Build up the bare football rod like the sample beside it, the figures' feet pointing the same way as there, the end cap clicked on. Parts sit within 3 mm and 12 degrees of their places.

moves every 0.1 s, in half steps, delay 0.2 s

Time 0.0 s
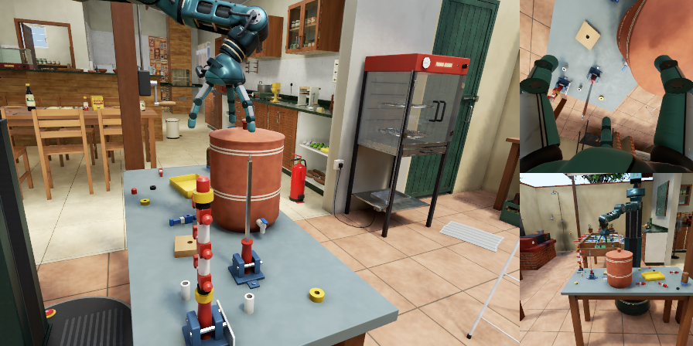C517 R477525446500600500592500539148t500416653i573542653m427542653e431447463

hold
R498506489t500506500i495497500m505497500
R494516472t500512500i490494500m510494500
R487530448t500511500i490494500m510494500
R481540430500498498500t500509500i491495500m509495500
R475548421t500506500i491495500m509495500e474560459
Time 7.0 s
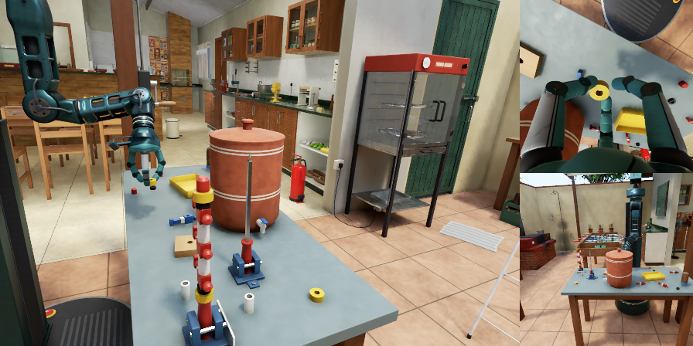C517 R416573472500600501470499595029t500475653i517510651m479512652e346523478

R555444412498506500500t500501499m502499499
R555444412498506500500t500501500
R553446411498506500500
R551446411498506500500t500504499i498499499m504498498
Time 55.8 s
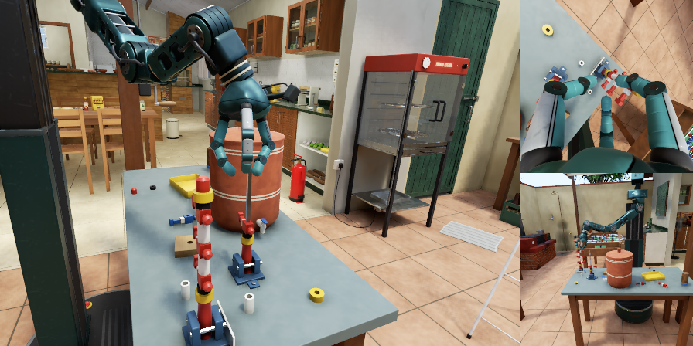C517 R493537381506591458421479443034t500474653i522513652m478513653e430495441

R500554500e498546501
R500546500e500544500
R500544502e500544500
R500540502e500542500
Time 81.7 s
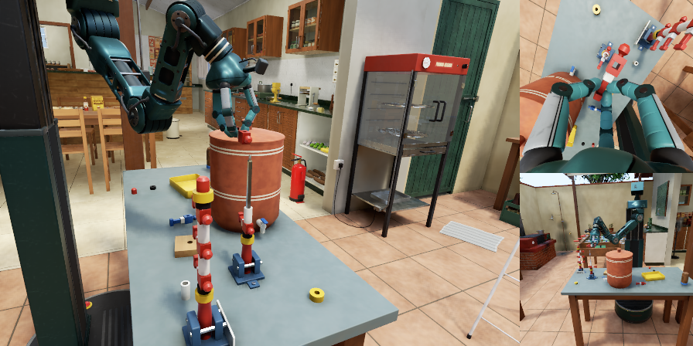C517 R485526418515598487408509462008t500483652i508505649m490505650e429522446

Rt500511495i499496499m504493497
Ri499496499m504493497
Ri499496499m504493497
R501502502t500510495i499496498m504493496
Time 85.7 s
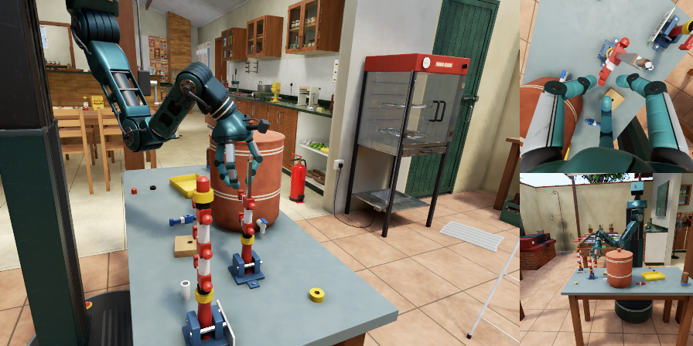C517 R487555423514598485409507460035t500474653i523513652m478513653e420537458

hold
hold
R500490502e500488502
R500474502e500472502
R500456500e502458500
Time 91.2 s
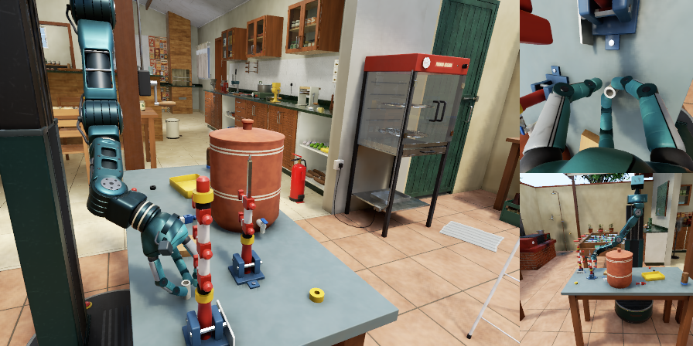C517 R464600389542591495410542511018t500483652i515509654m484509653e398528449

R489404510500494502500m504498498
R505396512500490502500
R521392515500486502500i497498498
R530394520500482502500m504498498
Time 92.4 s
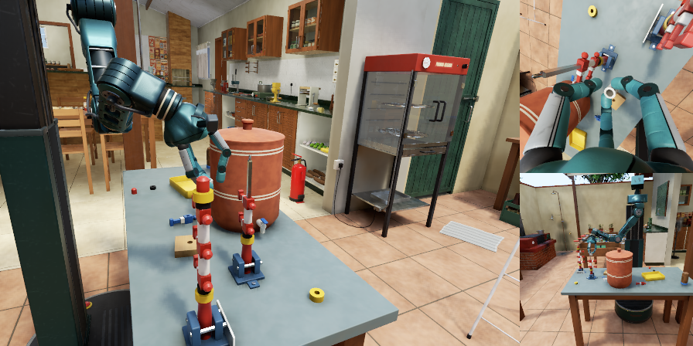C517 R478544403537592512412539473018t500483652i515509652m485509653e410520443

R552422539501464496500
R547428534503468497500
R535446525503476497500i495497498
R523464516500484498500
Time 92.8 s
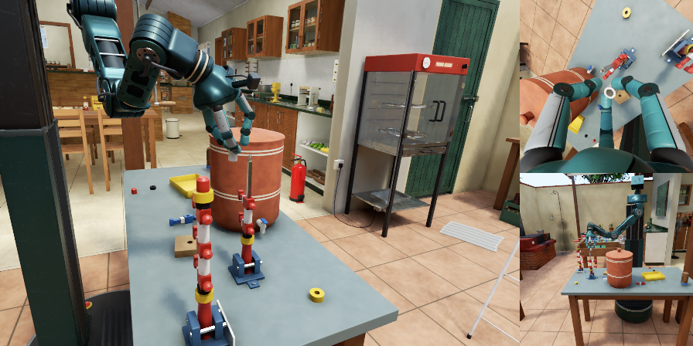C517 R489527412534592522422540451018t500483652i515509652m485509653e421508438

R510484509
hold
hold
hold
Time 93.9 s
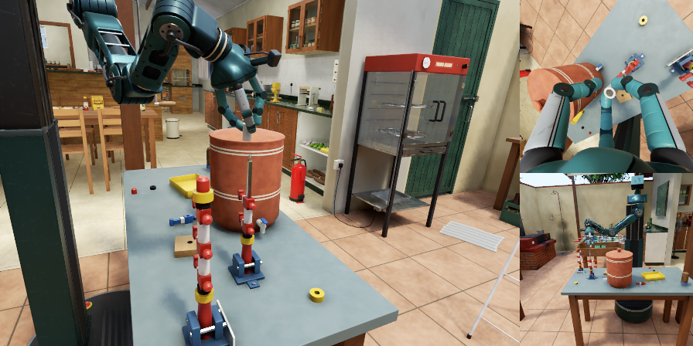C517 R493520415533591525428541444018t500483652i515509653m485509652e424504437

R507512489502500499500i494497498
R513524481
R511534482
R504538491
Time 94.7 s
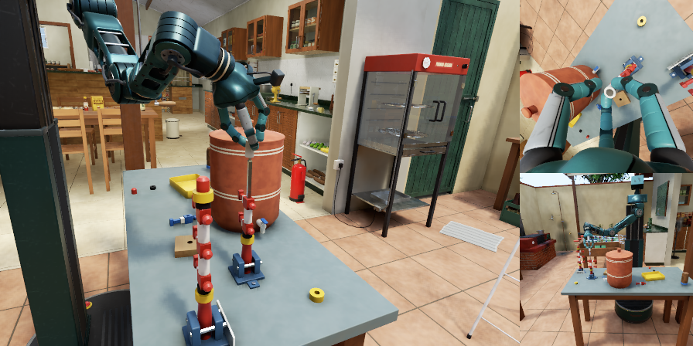C517 R495530412533591526428542445017t500483652i515509653m485509652e424504436

R500520500495500505500
R501522502489500512500
R503528505482500522500
R505534505479500528500i494496497
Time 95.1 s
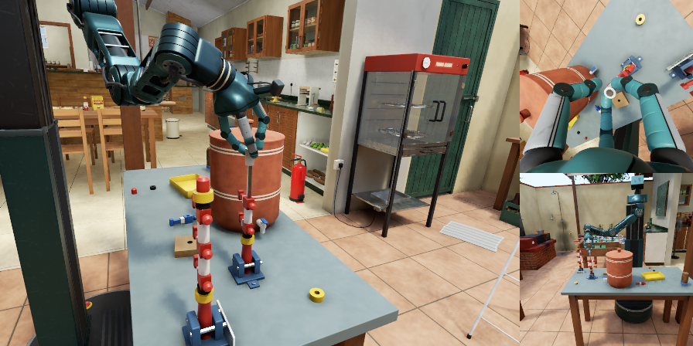C517 R495534412530593523427538443017t500483652i515509653m485509652e424505438

R505538505476500531500m506496498
R505538505476500531500
R503534503479500528500
R503528503485500521500
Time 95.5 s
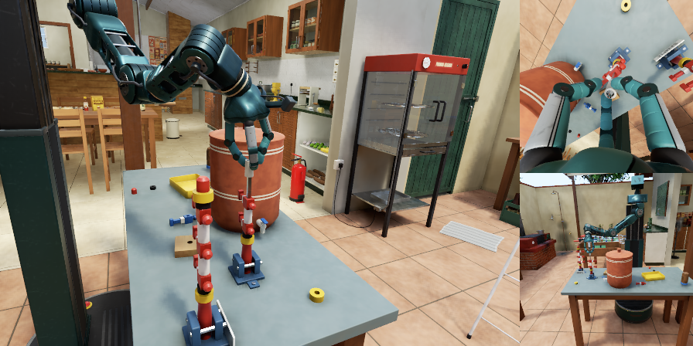C517 R496542413510599508421513439017t500483652i515509653m485509653e430503442

R501524502491500510500i494497497
R500524500m507496497
R498524500
R498522500m507496496
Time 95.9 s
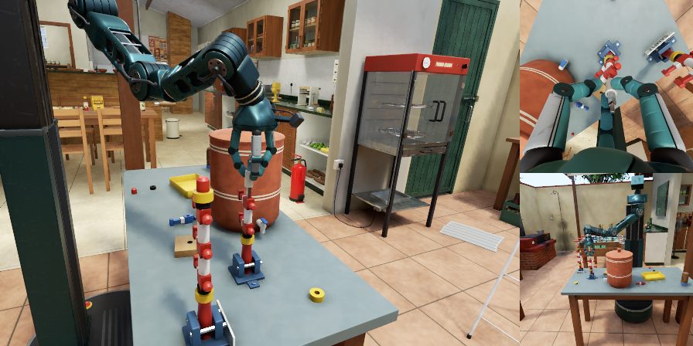C517 R496548413500600501421501439017t500483652i515508652m485509653e433503444

R500522500
R500520500t500497500i496498497m505497497
R500512500t500493500i500500497m500500497
Ri501501497m499501497
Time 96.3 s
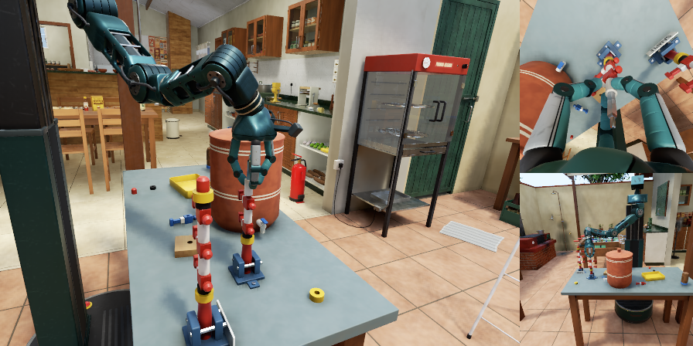C517 R496552413500600501421501439018t500483652i515509652m485509652e432504445

Ri502501498m498501498
Ri502501499m498501499
Ri502501500m498501500
Ri503502502m497502502
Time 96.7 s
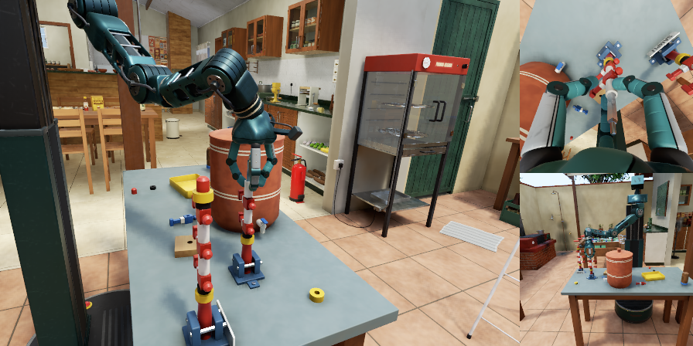C517 R496553412501600501421501439025t500477652i517510650m483510650e432504445

Ri503501503
Rm498501502
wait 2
R500476502t500498500i501501500m499501500
R500448502
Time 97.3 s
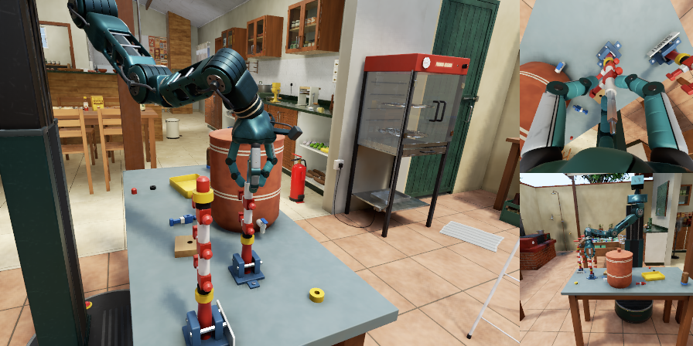C517 R496553412501600501421501439030t500477652i520512653m480512652e432504445

R500418500498500501500t500499500
R501402506t500498500i502501500m497501500
R506408532500496500500t500495500i504503500m495503500
R511430564500494500500
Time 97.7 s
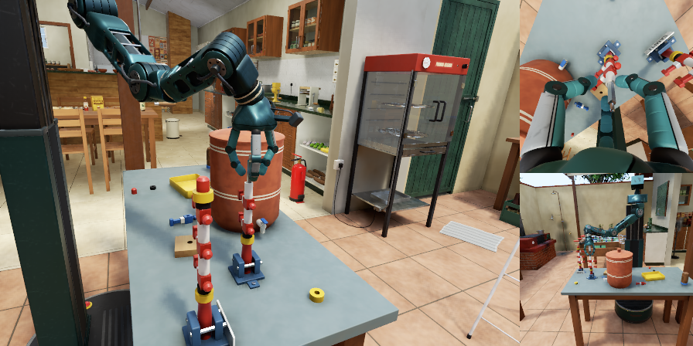C517 R496538413500600500421500439033t500475652i522513653m478512652e434500444

R517456591498492500500
R519472608499490498500
R520480614500490498500
R520482614500490498500
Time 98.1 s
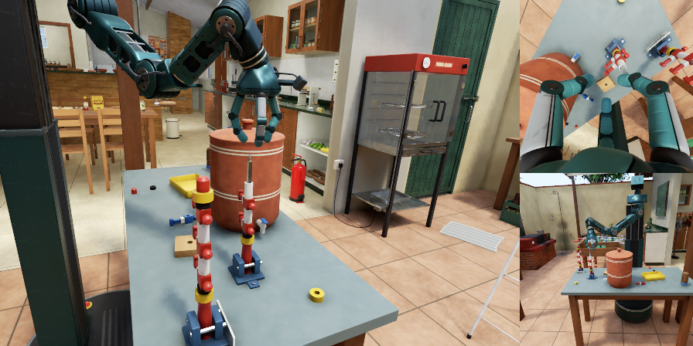C517 R498528426501600499424500435043t500470653i525515653m474515652e438503451

R520482612500490498500
R520482612499490498500
R520482614499490498500
R520484614500490498500
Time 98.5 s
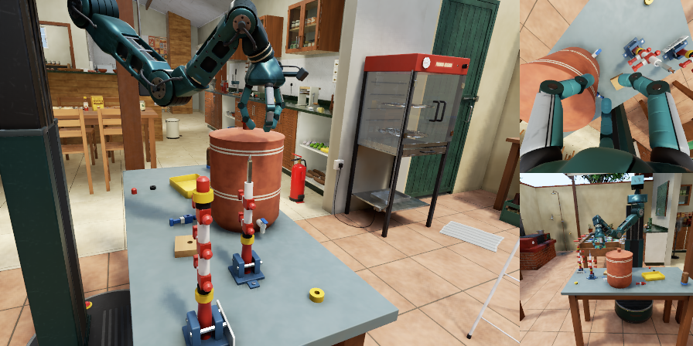C517 R502524450503600498429501430043t500470653i526515653m474515652e442507463

R518486613500488498500
R515488615499486498500
R513494614497484495500
R509500615499480496500
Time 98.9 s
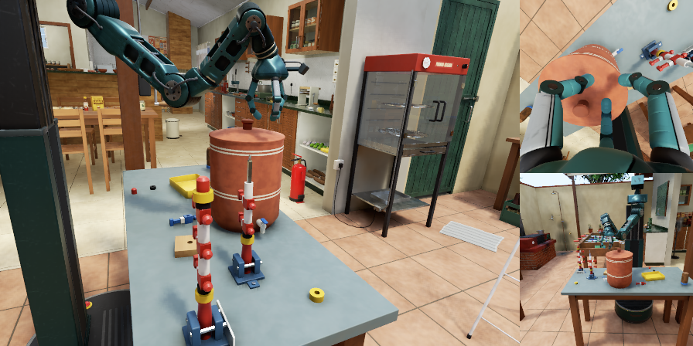C517 R506521473505600498435501424043t500470653i526515653m474515652e445508476

R505508614498476493500
R501514615498472493500
R493524612496466493500
R486534608496460491500
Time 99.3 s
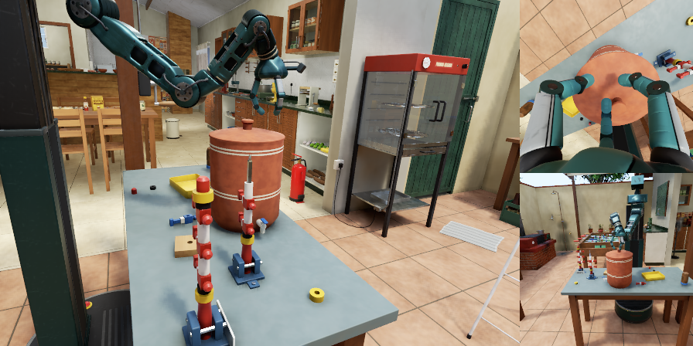C517 R508521497509599496447502415043t500470653i526515653m474515652e446510489

R478550600494454490500
R469562591492450490500
R462572579488446489500
R456580570486444488500
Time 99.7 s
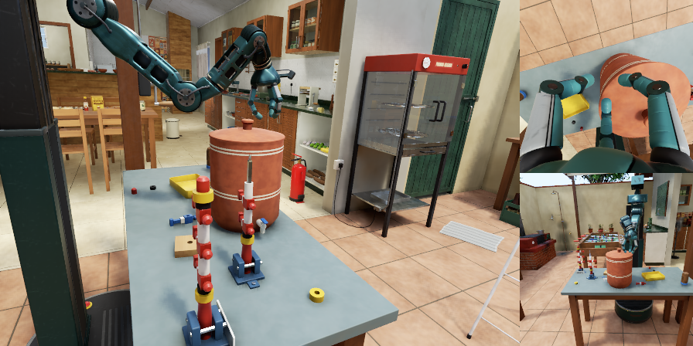C517 R505529519517599496474500403043t500470653i526515653m474515652e440516500

R455586559485442492500
R453592550483444494500
R455596541482444498500
R454600530479444503500
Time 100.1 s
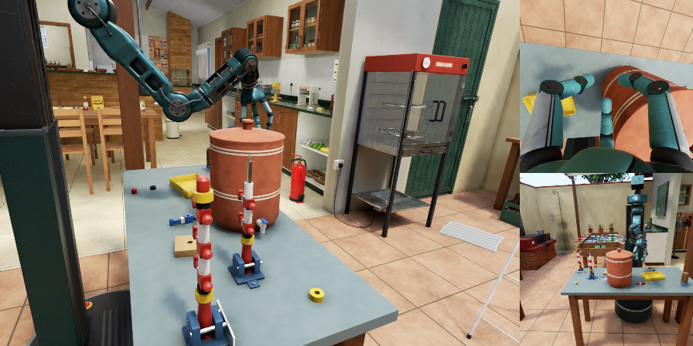C517 R495548534526596494518489402043t500470653i526515653m474515652e429525505

R457604516477448509500
R458606504476452513500
R462606489477454517500
R464604477478458521500
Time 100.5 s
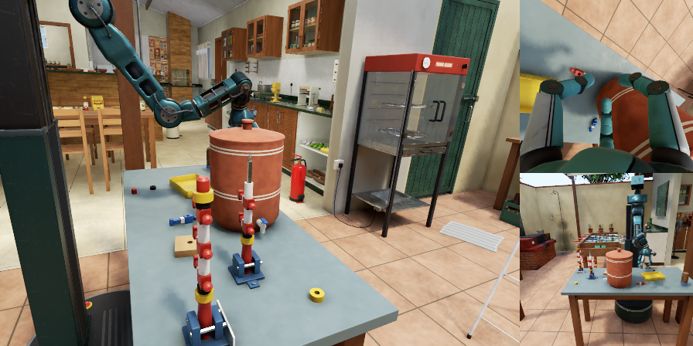C517 R487567538526596489549477416043t500470653i526515653m474515652e422529508

R468596472480464524500
R471586474482468522500
R478564480486476517500
R487542486491484510500
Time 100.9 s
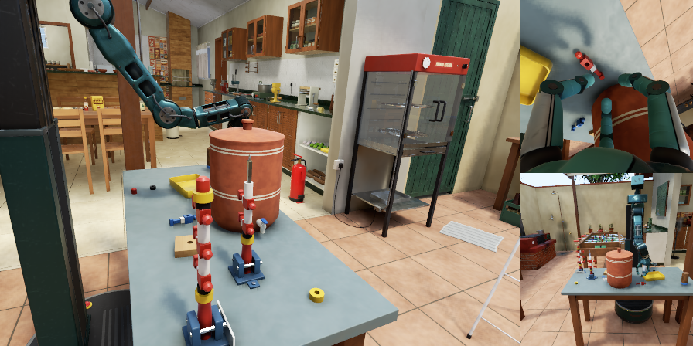C517 R479590532514597479577476440043t500470653i526515653m474515652e423528509

R493520494497492505500
hold
hold
hold
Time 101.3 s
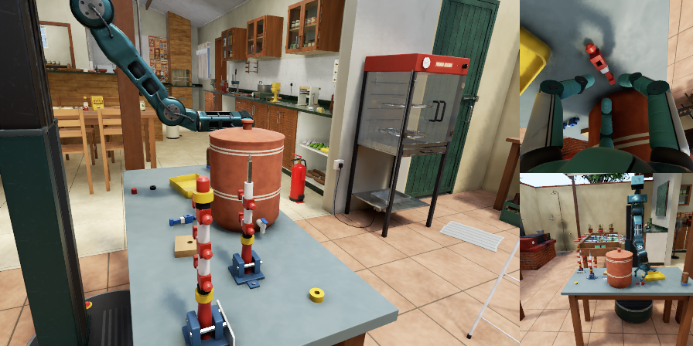C517 R477596530511597476582478447043t500470653i526515653m474515652e424527510

hold
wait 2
R501514494
R503532488
R504542484
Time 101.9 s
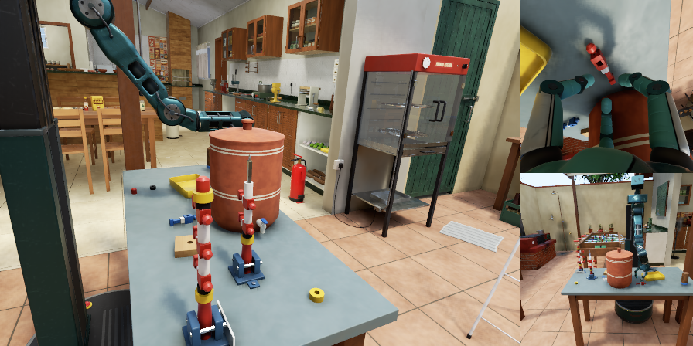C517 R477597530511597476582478447043t500470653i526515653m474515652e425526510

R505540487t500503500i497498500m502499500
R504532491t500509500i492496500m507496500
R501524494t500512500i489494500m510494500
Rt500511500i490494500m510494500
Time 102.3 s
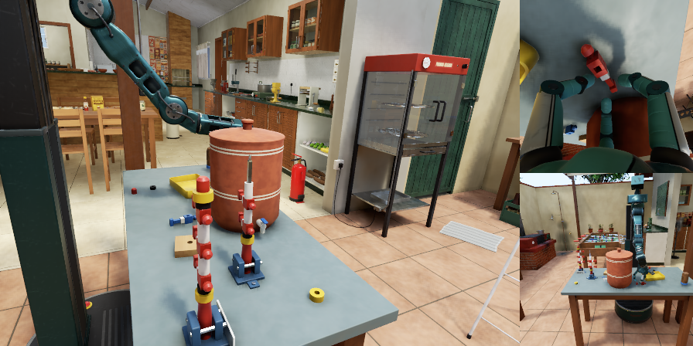C517 R478605528510597476582478447037t500473653i523513653m476514652e427525510

Rt500505500i495497500m505497500
R500500500t500503500i497498500m504497500
Rt500503498i495497497m504498498
Rt500507496i490494494m508495495
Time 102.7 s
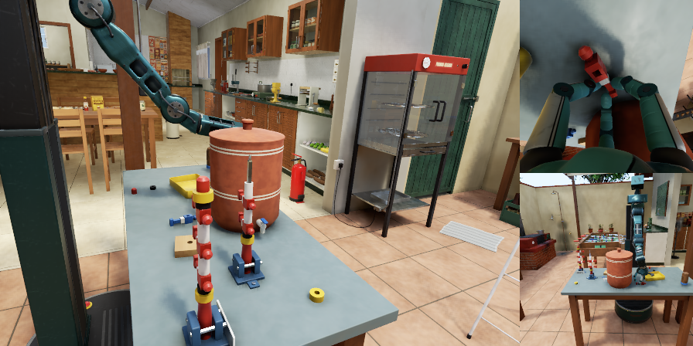C517 R478606527511597476582478447018t500483653i515509653m485509653e428524510

Rt500508496i488493493m509495494
hold
Rt500507497m508495495
R500496502i488493494m508495496
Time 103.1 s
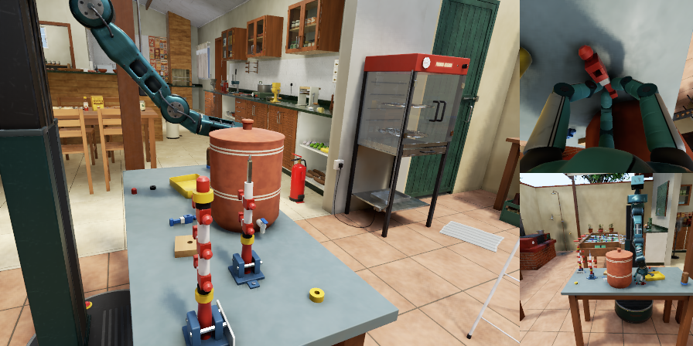C517 R478606527511597476582478447012t500488650i514508652m488507650e428524510

R499484506i488493493
R497468512500498498500t500503498
R505450522505488497500
R515440530509478498500
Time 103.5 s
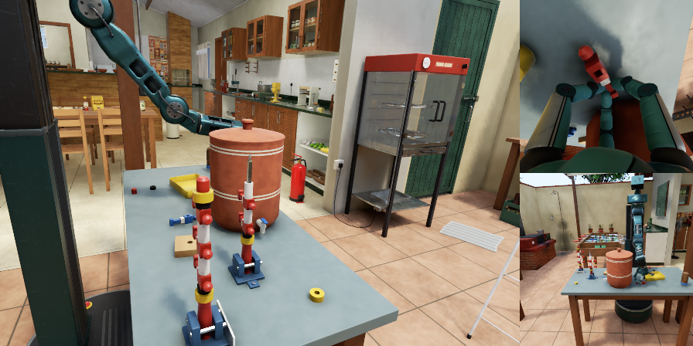C517 R478603528511597477582478447010t500489650i515508652m489507650e426526510

R532452537515466496500
R546472540518454492500
R550486539517448490500t500502499
R550486539515446489500
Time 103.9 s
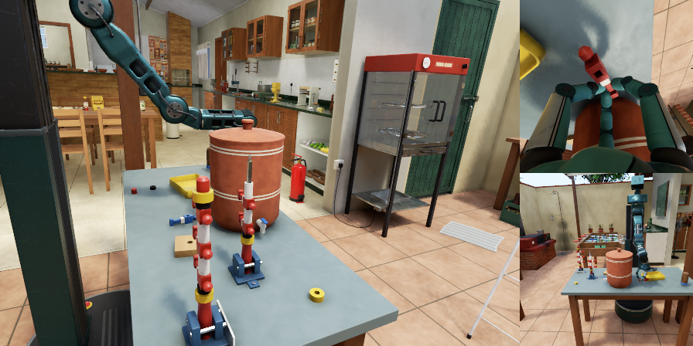C517 R483594536519598490591479465010t500489649i515508652m489506650e428524512

R545482536511446488500
R539478532507446489500m507497496
R534476529502444490500
R531474526498442489500
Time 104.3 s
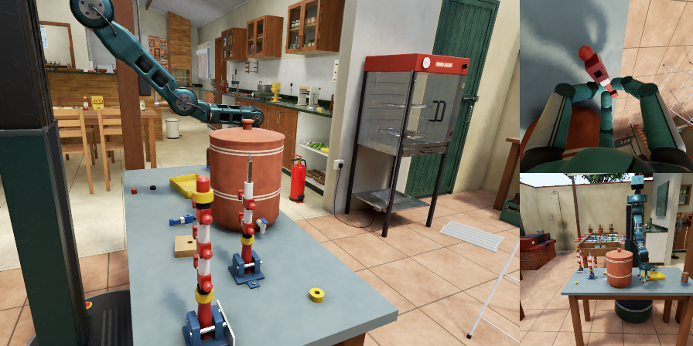C517 R494590544527596508596472505010t500489649i515508652m489506650e435517515

R528472521495442488500
R524470520492444490500
R518468519490444491500
R519468517490444491500
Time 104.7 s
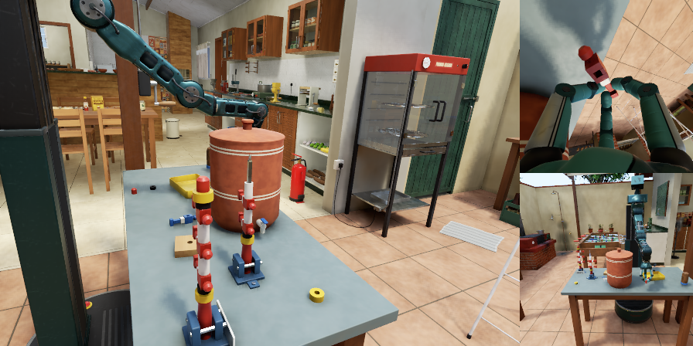C517 R500584549529594516584467543010t500489649i515508652m489507650e439511520

R517468514488444491500m507497496
R515466514488444491500m507497496
R513466514488444491500i487492493m507497496
R512464511488444491500i487492493m507497496
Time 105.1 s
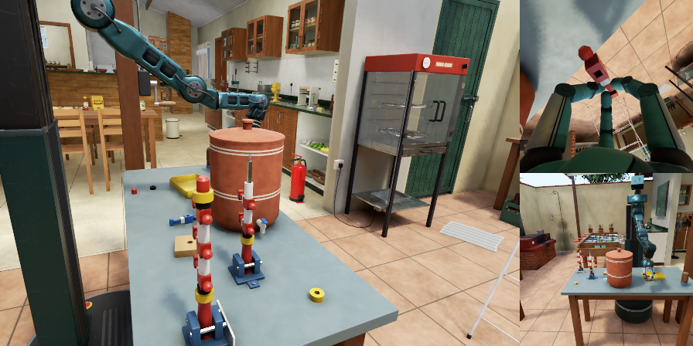C517 R503577552528594520558467575010t500489649i515508652m489507650e439508523

R513462507488444491500m507497496
R514462501485444492500m507497496
R515458497485442492500m507497496
R518454492487442493500m507497497
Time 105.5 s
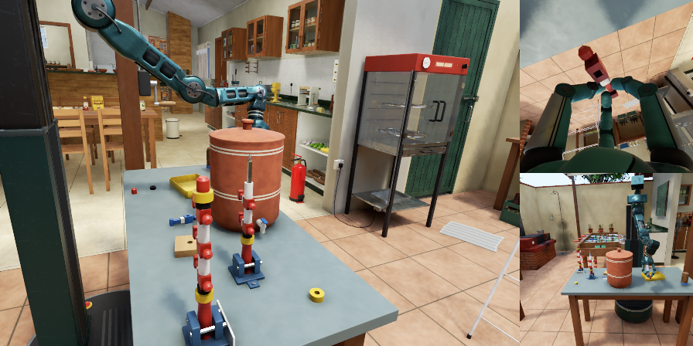C517 R505570553525594522526472592010t500489649i515508652m489507650e438509525

R519450482489444495500m508497497
R521446474488444497500m508498496
R522440460487444501500m508498496
R525434446489444503500m508498496
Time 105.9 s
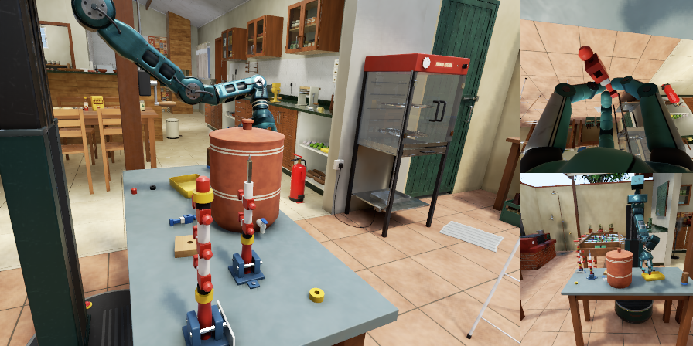C517 R509560550519595523486480597010t500489649i515508652m489506650e438510524

R529428433490448508500m508498496
R529428423491454510500m508498496
R530428413493462513500m508498496
R526432410492468515500m508498496
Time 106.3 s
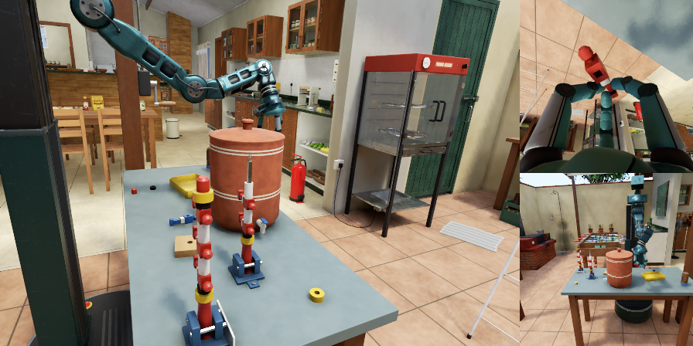C517 R514546537507598521453485587010t500489649i515508652m489506650e443506518

R526434410494470517500m508498496
R526436412496472517500m508498496
R525438415496474516500i487492493m508498496
R522446425497476514500i487492493m508498496
